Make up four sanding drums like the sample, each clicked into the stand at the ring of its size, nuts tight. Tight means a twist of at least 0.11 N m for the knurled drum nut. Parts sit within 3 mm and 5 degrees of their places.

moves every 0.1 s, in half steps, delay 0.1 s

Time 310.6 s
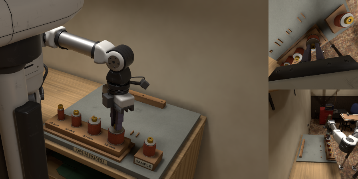C527 R495634451500600500548500412016e411568482

R502500499500618500500
R502500499500618500500
R502500499500618500500e500528504
R502500499500618500500
R502500499498618501500
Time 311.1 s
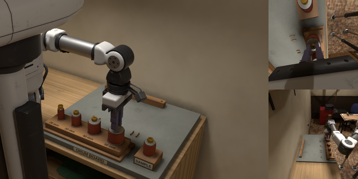C527 R495634451499600500440500420016e411575483

R502500499498618501500
R502500499499618498500
R502500499499618498500
R501500497500618500500
R499500498500618500500
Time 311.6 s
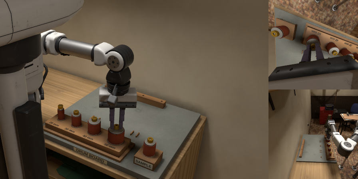C527 R495634451500600500401500512016e411578483

R499500498500618500500
R500500500500618500500e504522500
R500500500500620500500
R500500500500618500500
R500500500500614500500
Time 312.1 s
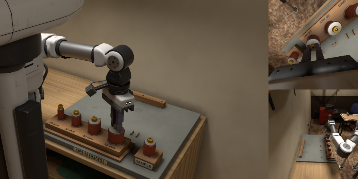C527 R495634451500600500461500592016e411582483

R500500500501598502500
R500500500500576500510
R500500500500546500500
R500500500500516500500
R500500500500462500500
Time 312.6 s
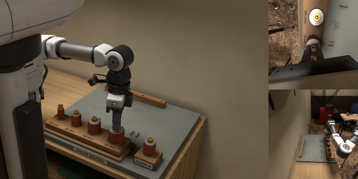C527 R495634451500600500516500599016e411583483

R500500500500412500500e500496500
R500500500500386500500
R500500500500382500500
R500500500500382500500
R499500498500382500500
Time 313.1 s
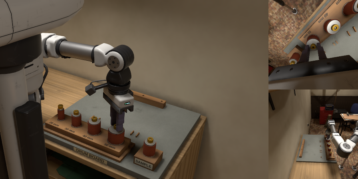C527 R495634451500600500440500580026e411581483

R500500500500382500500e500492500
R500500500500382500500
R500500500500382500500
R500500500500382500500
R500500500499382498500
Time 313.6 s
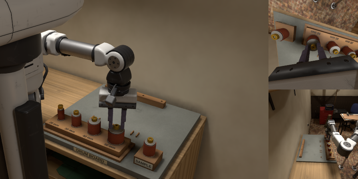C527 R495634450499600500401499488026e411578483

R500500500499382498500
R500500500500382500500
R500500500500382500500e502492499
R500500500500382500500
R500500500499382498500
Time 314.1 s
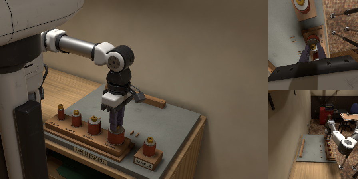C527 R495634451500600500470500404026e411574483

R500500500500382500500
R500500500500384500500
R500500500500384500500
R500500500500382500500
R500500500500382500500
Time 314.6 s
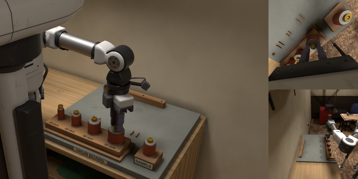C527 R495634451500600500559500419026e411569482

R500500500500382500500e498482496
R500500500500382500500
R500500500500382500500
R500500500500382500500
R500500500500384500500e500480496
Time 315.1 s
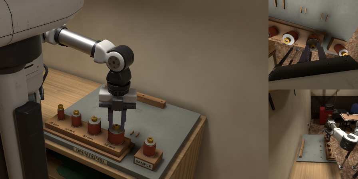C527 R495634451500600500598500521026e411562480

R500500500500400500500
R500500500500420500500
R499500498500452500500
hold
hold
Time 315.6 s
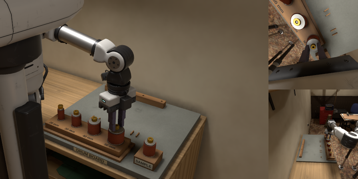C527 R495634450500600500570500572026e411559480

R501500502500502500484
hold
R500500500500500500500
hold
hold
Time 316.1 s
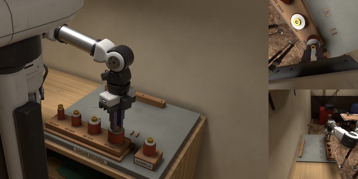C527 R495634451500600500570500572017e411559480

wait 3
R500500500500546500500
R500500500500592500500
R500500500500616500500
R500500500500618500500e499530507
R500500500500618500500
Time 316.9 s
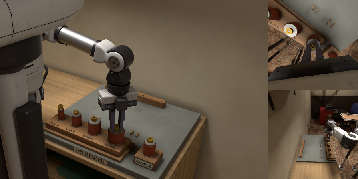C527 R495634451500600500598500518016e411563481

R500500500500618500500
R500500500500618500500
R500500500500618500500
R500500500500618500500e502528504
R500500500500618500500
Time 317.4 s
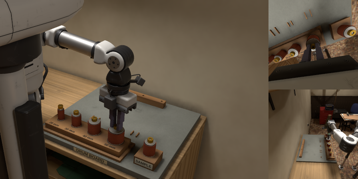C527 R495634451500600500572500431016e411568482

R502500499500618500500
R502500499500618500500
R502500499500618500500
R502500499500618500500
R502500499500618500500
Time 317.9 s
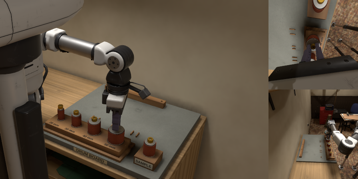C527 R495634451500600500467500406016e411574482

R502500499498618501500
R502500499498618501500
R502500499500618500500e499520503
R502500499499618498500
R502500499500618500500
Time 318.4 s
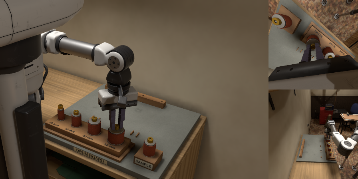C527 R495634451500600500402500481016e411578483

R499500498500618500500
R499500498500618500500
R499500498500618500500
R500500500500618500500
R500500500500618500500
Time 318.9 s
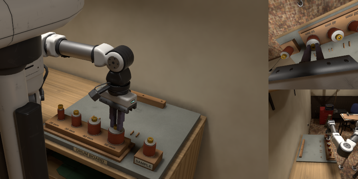C527 R495634451500600500427500568016e411580483

R500500500500616500500e503516501
R500500500500598500500
R500500500500576500510
R500500500500546500500
R500500500500514500500
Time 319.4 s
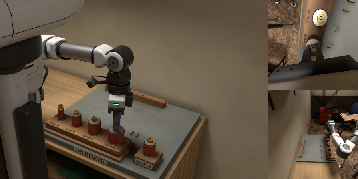C527 R495634451500600500509500600016e411583483

R500500500500460500500
R500500500500412500500
R500500500500388500500e500492500
R500500500500384500500
R500500500500382500500
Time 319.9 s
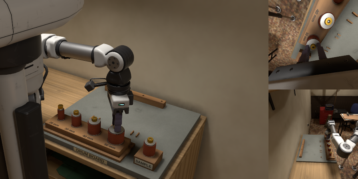C527 R495634451500600500458500591026e411582483

R500500500500382500500
R500500500498382501500
R500500500498382501500e500492500
R500500500500382500500
R500500500500382500500
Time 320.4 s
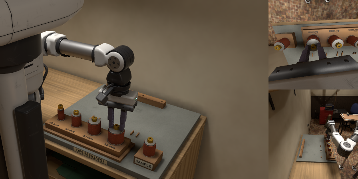C527 R495634451499600500400499510026e411578483

R499500498500382500500
R500498500500382500500
R500498500500382500500
R500500500500382500500e495486498
R500500500500382500500
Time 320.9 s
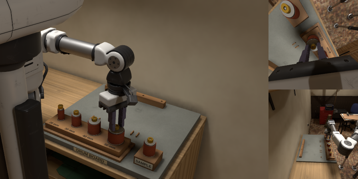C527 R495634451500600500442499419026e411574483

R500500500500382500500e499490498
R500498500500382500500
R500500500500382500500
R500500500500382500500
R500500500500382500500
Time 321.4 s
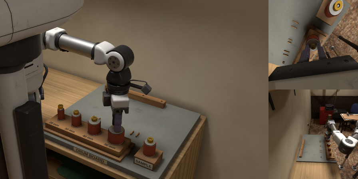C527 R495634450500600499532500405026e411571482

R500500500500382500500e503484497
R500500500500382500500
R500500500500382500500
R500500500501382502500
R500500500500382500500
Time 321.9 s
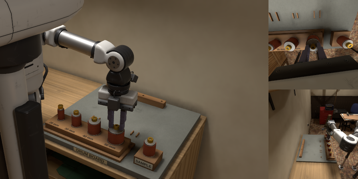C527 R495634451500600500598500480026e411566481

R500500500500386500500e500480496
R499500498500400500500
R500500500500420500500
R500500500500452500500
hold
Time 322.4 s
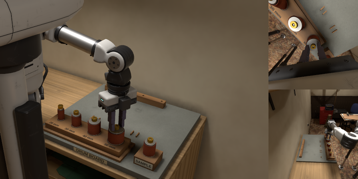C527 R495634451500600500575500566026e411560480

hold
R500498500500500500483
hold
R500500500
hold
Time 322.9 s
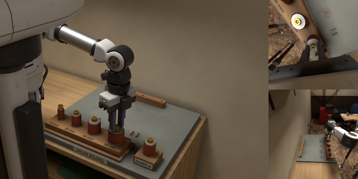C527 R495634451500600500570500572017e411559480

hold
hold
R500502500500548500500
R500502500500594500500
R500502500500616500500e500530506
R500502500500618500500
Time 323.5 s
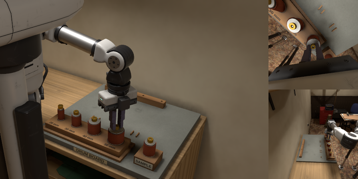C527 R495634450500600500593500538016e411562481

R500502500500618500500
R500502500500618500500
R500502500500618500500
R500502500500618500500e500528504
R501502502500618500500
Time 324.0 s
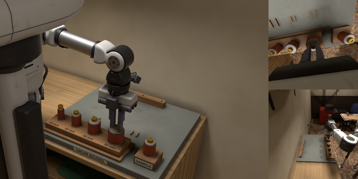C527 R495634450500600500585500448016e411567481

R503502501500618500500
R502502499500620500500
R502502499500620500500
R502502499500618500500
R502502499500618500500e502524504
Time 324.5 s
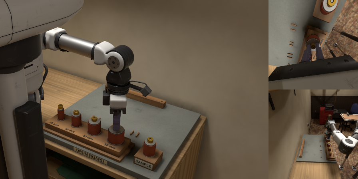C527 R495634451500600500497500400016e411572482

R502502499500618500500
R502502499498618501500
R502502499498618501500
R502502499500618500500
R502502499499618498500e500522500
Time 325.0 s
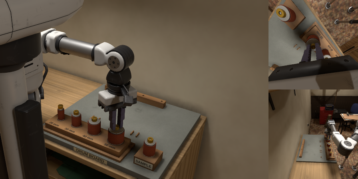C527 R495634451499600500412499452016e411576483

R502502499500618500500
R500502500500618500500
R500502500500618500500
R500502500500618500500
R500502500500618500500e504520500
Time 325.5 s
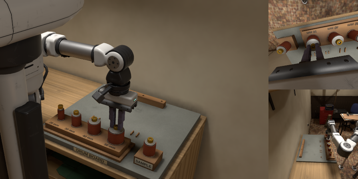C527 R495634451500600500415500552016e411580483

R500502500500618500500
R500500500500500500500
hold
hold
hold
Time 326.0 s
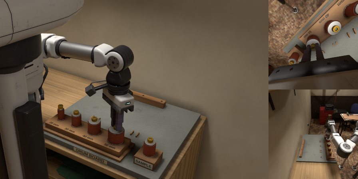C527 R495634451500600500443500582016e411582483

hold
R500500500500502500500
R500500500500512500500
R500500500500524500500
R500500500500528500500
R500500500500526500500
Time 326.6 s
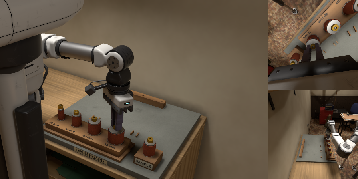C527 R495634451500600500452500588016e411582483

R500500500500516500500
R500500500500508500510
hold
hold
hold
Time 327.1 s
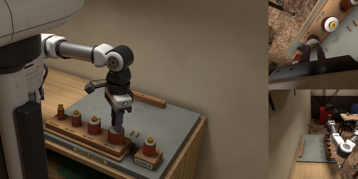C527 R495634451500600500460500592026e411582483

hold
hold
R500486500
R500468500
R499444498
R496428495
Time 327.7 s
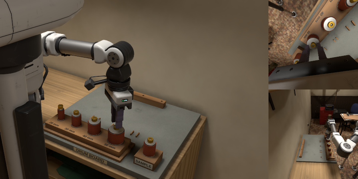C527 R495628450500600500461500592026e411579483

R492420486
R485426476e498438490
R482438468e489426485
R481452467e489440485
R486468471e496468491
